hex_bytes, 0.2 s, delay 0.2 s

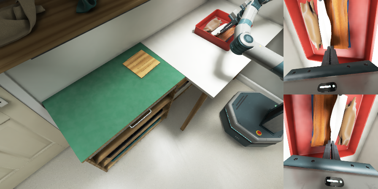R 787 819 1237, -30 91 30, -63 -42 65, 3. L 660 820 1112, -29 91 30, 64 42 -65, 3. Base. Camera 903, 0 85 52, 100 0 0

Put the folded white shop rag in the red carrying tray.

8077838147DA802800F617F987E81484880C7FAFFF800800800
